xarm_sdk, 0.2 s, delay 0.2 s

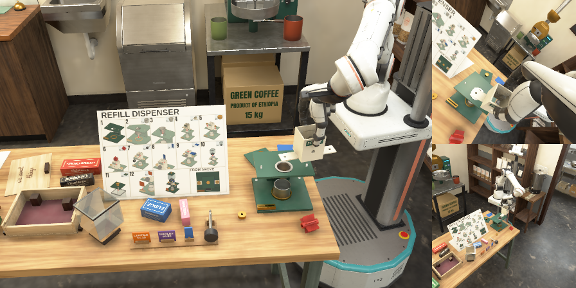R 471 344 271, 0 0 -100, -1 -100 0, 40, tips 22 25 176, 22 108 178, 9 64 89, -14 61 79, -31 59 73. Base. Camera 926 1189 940, -16 -78 -61, -97 22 -3
arm.set_servo_cartesian([470.9, 343.5, 270.7, 179.7, 0.0, -0.7])
arm.set_gripper_position(248)
arm.move_thumb(21.6, 24.8, 176.2)
arm.move_index(22.1, 107.6, 177.9)
arm.move_middle(9.2, 64.2, 88.7)
arm.move_ring(-14.0, 61.4, 79.5)
arm.move_little(-30.9, 59.0, 72.6)
base.move(0.0, 0.0, 0.0)

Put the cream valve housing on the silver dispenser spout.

arm.set_servo_cartesian([471.3, 343.8, 270.8, 179.7, -0.1, -0.7])
arm.set_gripper_position(152)
arm.move_thumb(24.6, 50.8, 171.2)
arm.move_index(24.5, 82.6, 172.8)
arm.move_ring(-14.2, 61.8, 79.1)
arm.move_little(-30.3, 58.9, 72.7)
base.move(3.6, 44.2, -7.4)
